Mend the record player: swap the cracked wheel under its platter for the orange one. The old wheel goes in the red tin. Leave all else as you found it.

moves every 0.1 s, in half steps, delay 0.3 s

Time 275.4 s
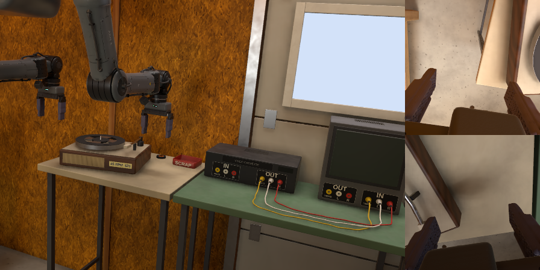C512 R462580595500600500594500465094e434526509 L349577620500600500594500465094e314530537

hold
B504498503
B514494512
B528489524
B540484534
B549481540
B553479544
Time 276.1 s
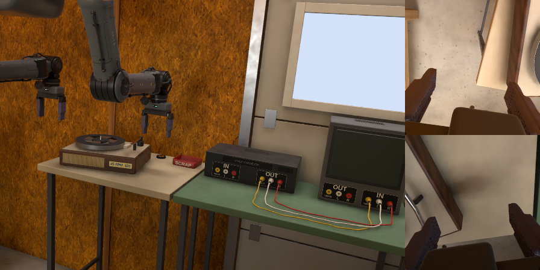C512 R462580606500600500595500470094e438526516 L349577626500600500595500470094e317530540

B553479544
B549481541
B541484535
B530488526
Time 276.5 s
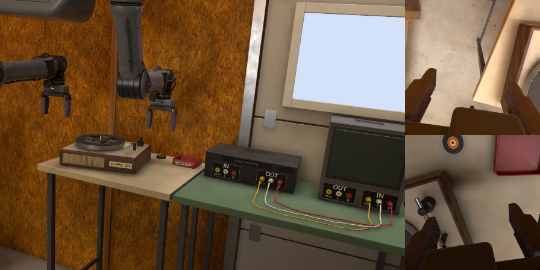C512 R463580638500600500599500483094e450526545 L348576642500600500599500483094e327530552

B516494514
hold
hold
hold
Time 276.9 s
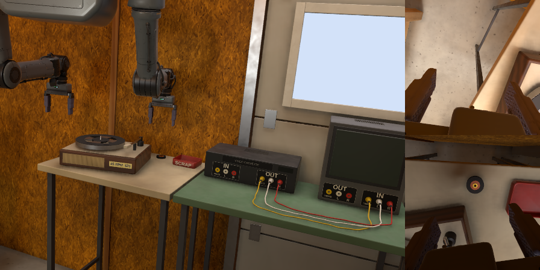C512 R462579654500600500599500490094e455526563 L347576650500600500599500489094e332530560

hold
hold
hold
R498500481500500500464 L519502489500494500500
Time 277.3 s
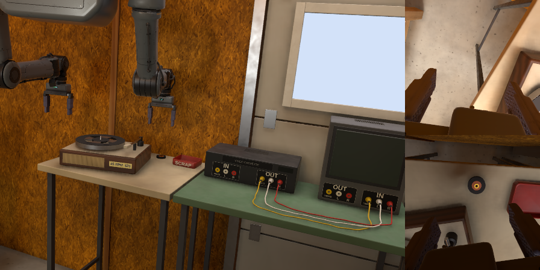C512 R461580653500600500599500489094e455526562 L346577649500600500599500489094e332530560

R497502460 L540502478500486500500
R496506432 L562504462500478500500
R493504414 L578506453500472500500
R491504406 L587508449500470500500
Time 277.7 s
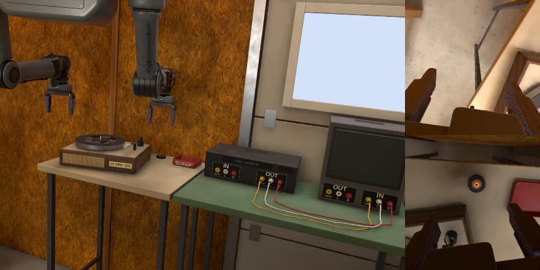C512 R461580647500600500599500489094e455527558 L352577646500600500600500497094e332530559

R493506405 L589506448500468500500
R493506405 L589506448499468498500
R491506406 L589506450499470498500
R492504407 L589506450500470500500
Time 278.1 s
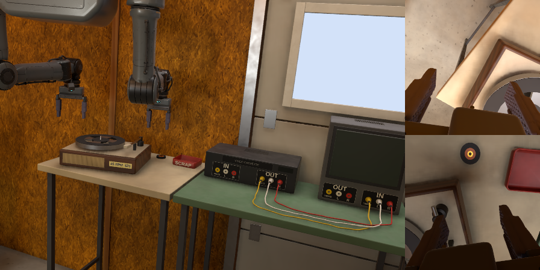C512 R459581629500600500599500489058e454531538 L369578636499600500598500517094e330530555

R493504414 L589506450500470500500
R494504433 L586514451499470498500
R497502453 L579522456499470498500
R499500478 L553530472500472500500
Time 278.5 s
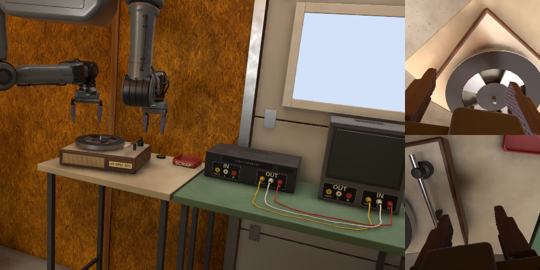C512 R457582606500600500599500489058e454529518 L391580623500600500590500543094e331530556

L528532485500478500500
L508520494500488500500
hold
L500500500
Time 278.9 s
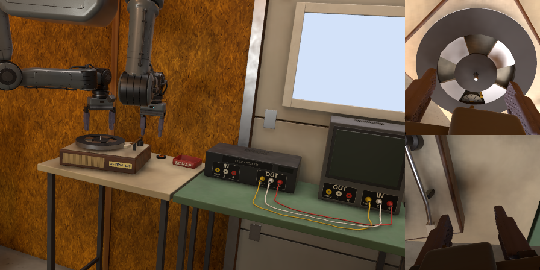C512 R457582602500600500599500489058e454527511 L401586617500600500581500558094e336530557

hold
L501502502
L504516500500498500500
L509530500500496500500
L507534501
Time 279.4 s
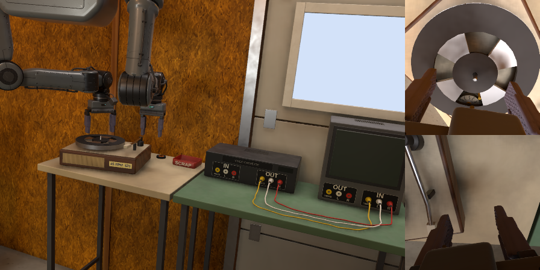C512 R457582602500600500599500489058e454527511 L401587617500600500580500559094e337530556

L503532501
L500530500
L500528500
L500518500
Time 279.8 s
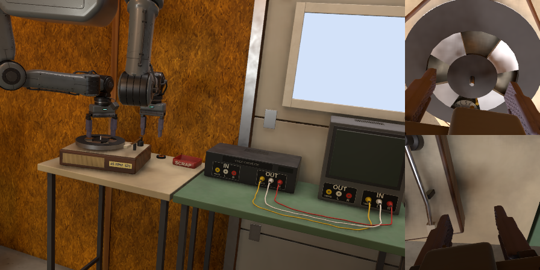C512 R457582602500600500599500489058e454527511 L403594618499600500579501561094e340530555

hold
hold
L500498500500500500464
hold
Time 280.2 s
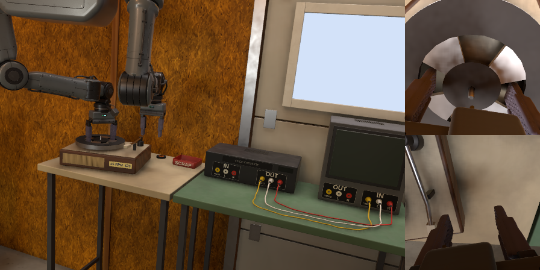C512 R457582602500600500599500489058e454527511 L403598617499600500579501561094e342530554

hold
hold
hold
hold
hold
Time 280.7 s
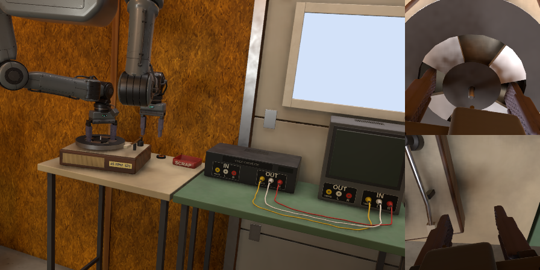C512 R457582602500600500599500489058e454527511 L403597617500600500579501561080e342530554

hold
L500482500
L500464500
R500500500 L499452503
R496500500 L490448502
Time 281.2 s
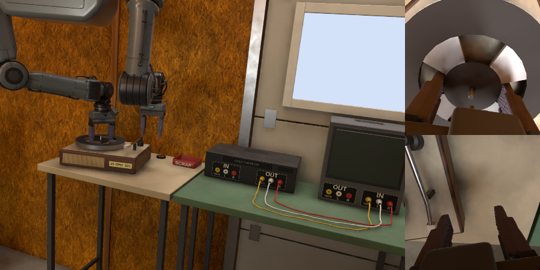C512 R457582602500600500599500489058e454528511 L403597617499600500579501561072e341530554

R478502501 L460456504
R454504500 L423470510
R426506502 L401486513
R409506501 L395496514
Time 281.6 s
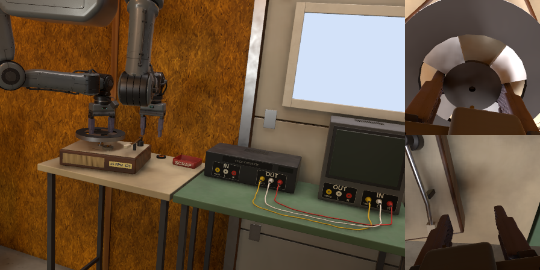C512 R456582602500600500599500489058e454527511 L401587618500600500579500561072e335530556

R400504502 L395498514
R396506502 L399498514
R398508501 L420498511
R405508503 L446498506
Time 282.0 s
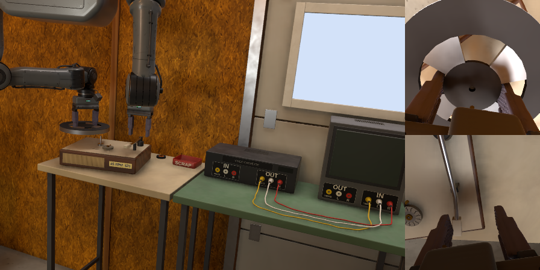C512 R436583602500600500599500489058e461528515 L376584621500600500579500561072e325531548

R431516502 L473498503
R457522501
R482514499
hold
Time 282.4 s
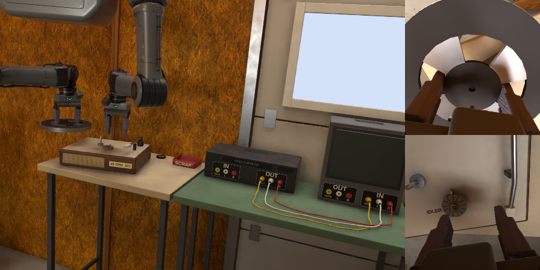C512 R417585603501600500599499489058e461530525 L363584622500600500579500561072e323530543

hold
R499500503
hold
R500502500
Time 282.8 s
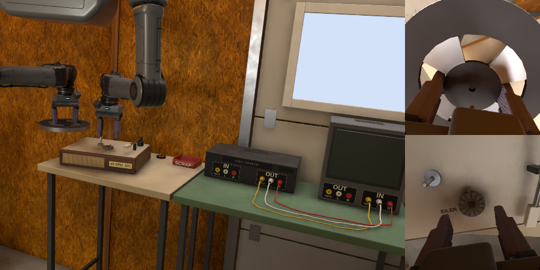C512 R414588603500600500599500489058e460530525 L363584622499600500579501561072e323530543

R500516500
R498534501
R498538501
R498536501
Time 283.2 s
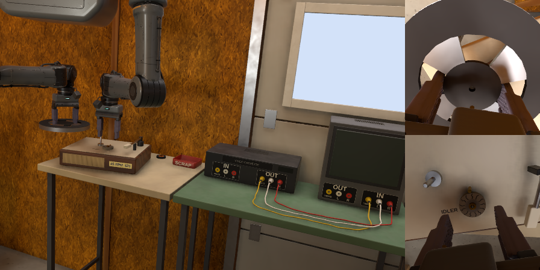C512 R414589603500600500599500489058e460530525 L363584622500600500579501561072e323530543

R501532502
R501526502
R500514500
hold
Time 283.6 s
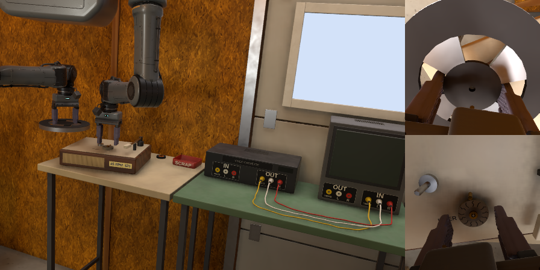C512 R413597603500600500599500489058e458530526 L363584622499600500579501561072e323530543

hold
R500500500500500500472
hold
hold
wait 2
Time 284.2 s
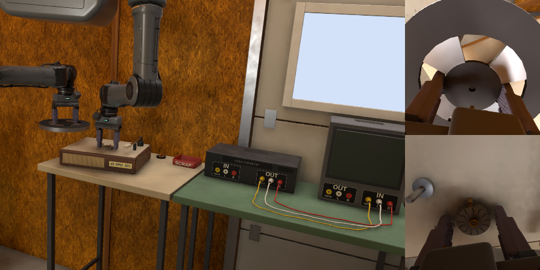C512 R413599603500600500599500489058e458530525 L363584622499600500579501561072e323530543

hold
hold
hold
R498484501
R501468502
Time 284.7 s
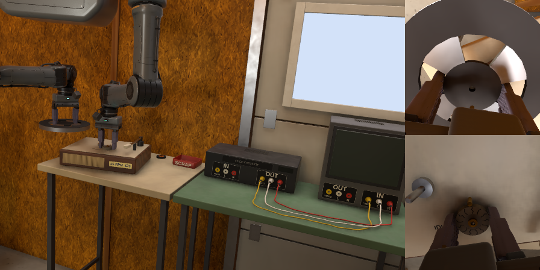C512 R413599603500600500599500489043e458530526 L363584622500600500579501561072e323530543

R511450506
R526440510
R556454519
R583476529
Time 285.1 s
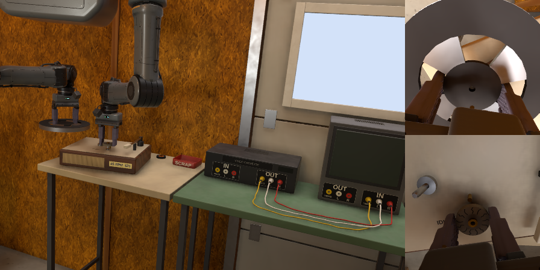C512 R414593603500600500599500490043e459530525 L363584622499600500579501561072e323530543

R595492532
R596498534
R596500534
R596500534
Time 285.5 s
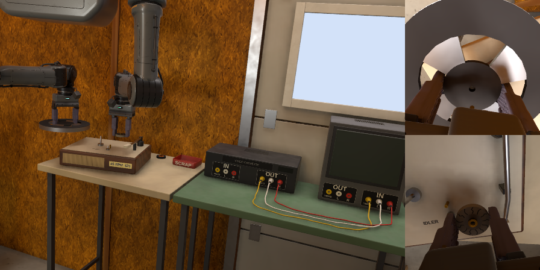C512 R433586610499600500599500489043e457530523 L363584622500600500579501561072e323530543

R597500536
R596500534
R596500534
R598500533
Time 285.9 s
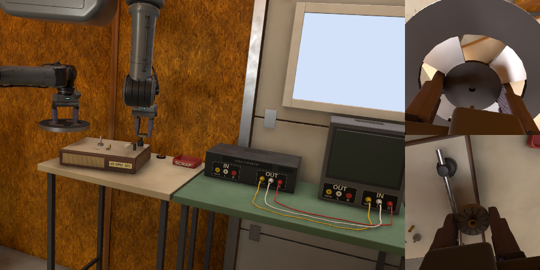C512 R452586616500600500599500490043e453530526 L363584622500600500579501561072e323530543

R596498534
R596500534
R593510533
R588524531
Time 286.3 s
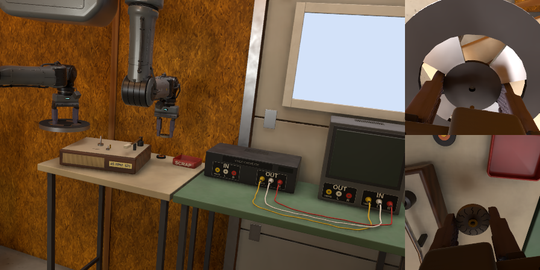C512 R474586624499600500599501490043e453531536 L363584622500600500579501561072e323530543

R568552525
R544572516
R520568506
R505550502
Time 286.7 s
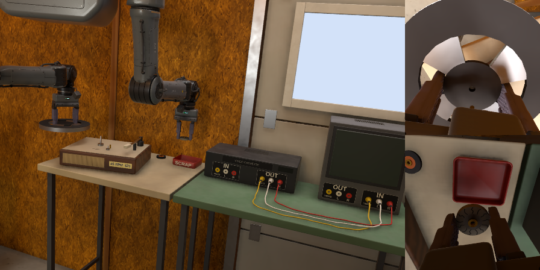C512 R494594631499600500599501489043e458530547 L363584623500600500579500561072e323530543

R500526500
hold
hold
hold
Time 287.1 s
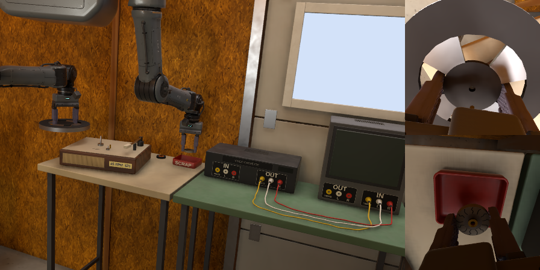C512 R495603631500600500599500489043e460529550 L363584622499600500579501561072e323530543

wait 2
R496520502
R493540503500502500500
R493544503
R495542502500502500500
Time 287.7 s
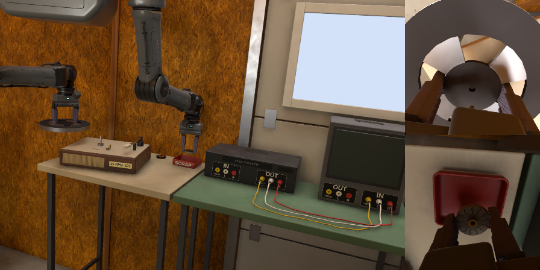C512 R495607631500600500599500489043e461529550 L363584622500600500579501561072e323530543

R498536501
R500530500500500500515
R500516500
hold
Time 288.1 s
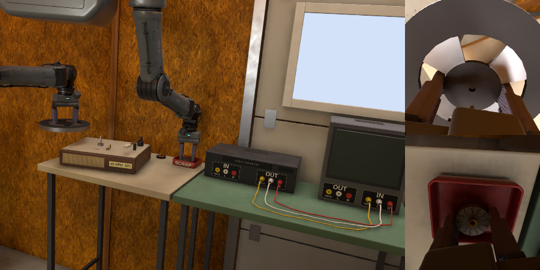C512 R494615631500600500599500488043e462528553 L363584622499600500579501561072e323530543

hold
hold
hold
hold
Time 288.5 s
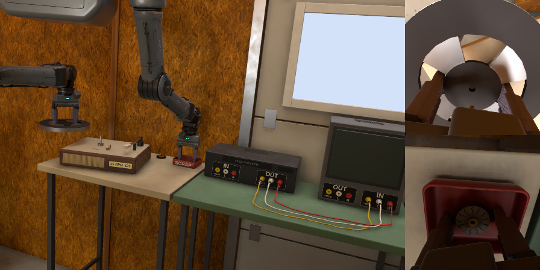C512 R494617631500600500599500488058e462528554 L363584622499600500579501561072e323530543

hold
R498470501
R492440506
R466444526
R437464545
R418482558
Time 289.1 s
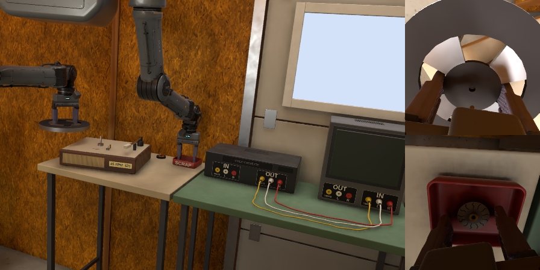C512 R493610632500600500599500488058e461529552 L363584622500600500579501561072e323530543

R413496560
R413502560
R420506557
R445520539
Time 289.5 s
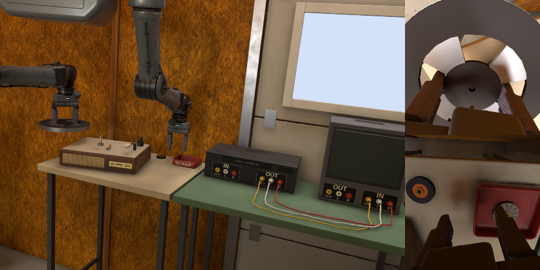C512 R474606645500600499599500488058e458527558 L363584622499600500579501561072e323530543

R471530519
R490520507
R497506503
hold
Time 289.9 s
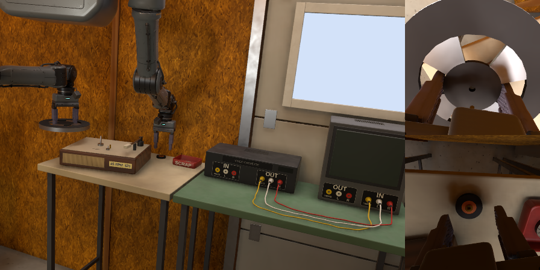C512 R464610652500600499599500488058e455524568 L363584623499600500579501561072e323530543

hold
R498510496
R498520495
R498524496
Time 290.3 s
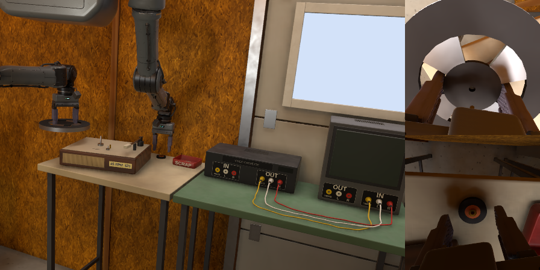C512 R464610653500600500599500488058e455524569 L363584622499600500579501561072e323530543

R499524498
R500522500
R500518500
R500510500
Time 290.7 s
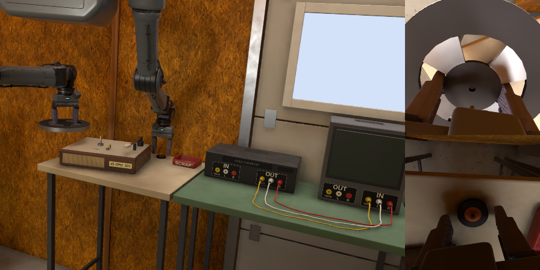C512 R464616652500600499599500488058e455523570 L363584622500600500579501561072e323530543

hold
hold
R500500500502498499472
hold
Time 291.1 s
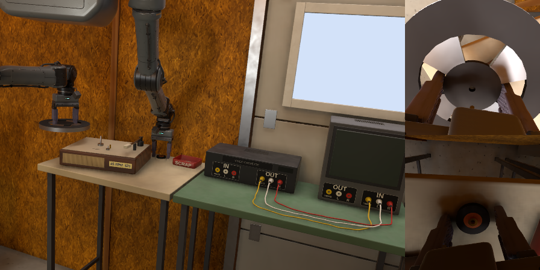C512 R464618652500600500599500488058e455522571 L363584622499600500579501561072e323530543

R500500500500500500500
hold
hold
hold
hold
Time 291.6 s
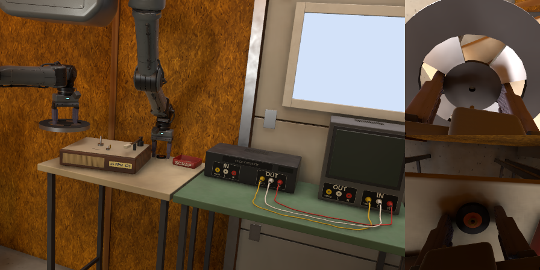C512 R464618652500600500599500489045e455523571 L363584622499600500579501561072e323530543

hold
R501480502
R500454500
R500426500
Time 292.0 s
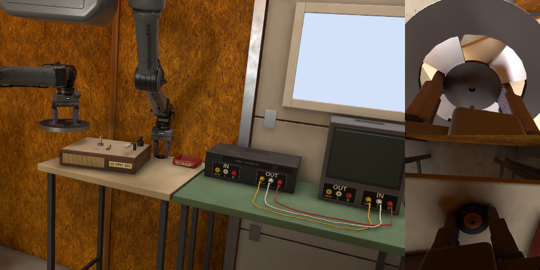C512 R464618652500600500599500489041e455523571 L363584622500600500579501561072e323530543

R497406499
R490398491
R478406479
R456432456
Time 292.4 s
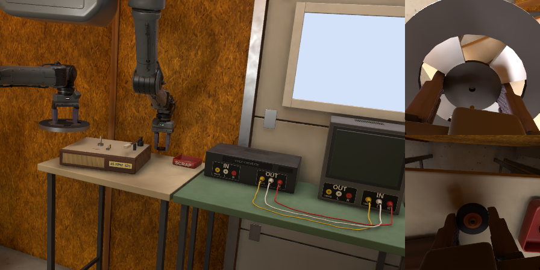C512 R463602652500600501599500489041e454525564 L363584622500600500579501561072e323530543

R439458437
R428482427
R426496426
R424500426
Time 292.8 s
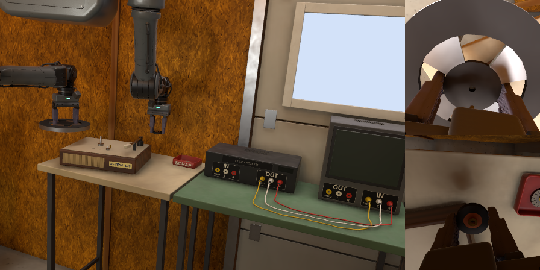C512 R454586643500600501599500489041e454529552 L363584622500600500579501561072e323530543

R424500426
R426502426
R426502426
R424500426498498501500
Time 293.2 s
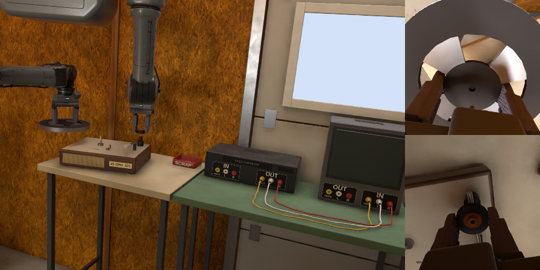C512 R438586626500600500599500489041e455531537 L363584622500600500579501561072e323530543

R427502427
R437514436
R450528450
R470538472
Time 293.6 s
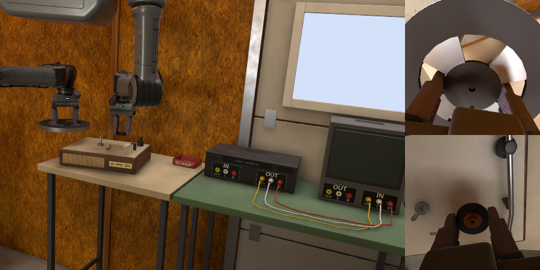C512 R419586608500600500599500489041e459530528 L363584622499600500579501561072e323530543

R489538490
R497524499
hold
hold
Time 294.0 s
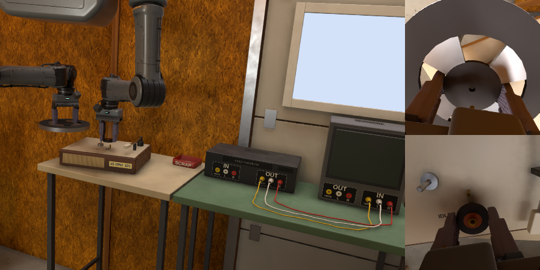C512 R414593603500600499599500489041e459530526 L363584622499600500579501561072e323530543

hold
R500502500
R501506502
R499510503
R499510503
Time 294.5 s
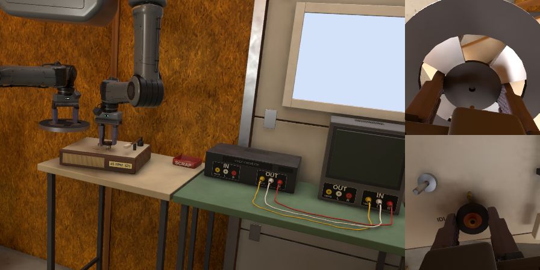C512 R414595603500600500599500489041e459530526 L363584622499600500579501561072e323530543

R500510500
R500510500
R500510500
R500508500
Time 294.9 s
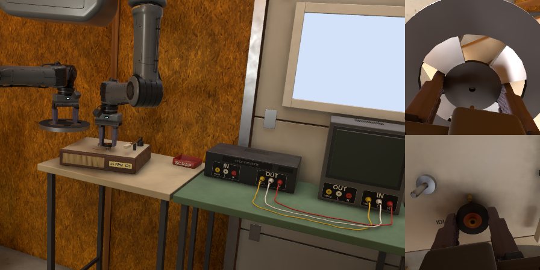C512 R414597603500600500599500489041e458530526 L363584622499600500579501561072e323530543

R500506500
hold
hold
R500502500500500500517
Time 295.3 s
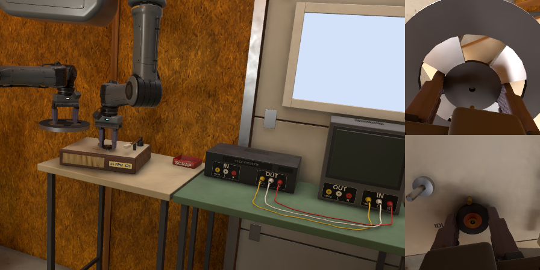C512 R414599603500600500599500489041e457530525 L363584622499600500579501561072e323530543

hold
hold
hold
hold
hold
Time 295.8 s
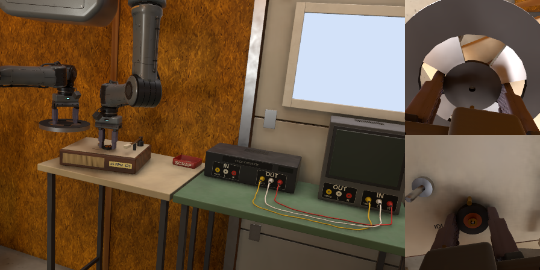C512 R414599603500600500599500489042e457530525 L363584622500600500579501561072e323530543

R500496500
R500478500
R504456500500500500536
R524438494
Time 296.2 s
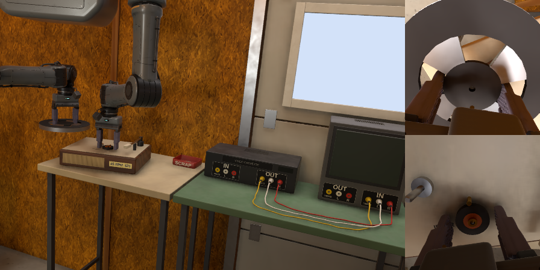C512 R414599603500600500599500489058e457530525 L363584622500600500579501561072e323530543

R546432484 L504498500
R572452475 L521500497
R591476469 L540500496
R598490465 L565500493
